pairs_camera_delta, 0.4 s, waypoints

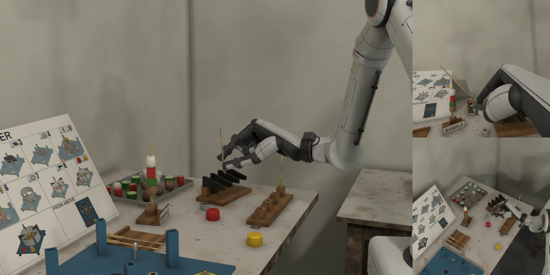R 54 56 1459, -85 51 12, -36 -73 58, 0, tips 21 52 177, 22 81 179, 9 64 92, -14 60 82, -30 59 75. Base. Camera 522, 0 -98 -21

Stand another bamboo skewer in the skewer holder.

position x=+64 y=-3 z=+44 rotation rx=-15.6 ry=+16.2 rz=+12.0 thumb thumb_x=+1 thumb_y=+9 thumb_z=-2 index index_x=+1 index_y=-8 index_z=-3 middle middle_x=+0 middle_y=+0 middle_z=+0 ring ring_x=+0 ring_y=+0 ring_z=+0 little little_x=+0 little_y=-1 little_z=+1 | base forward=+0 left=+0 turn_left=+0.0
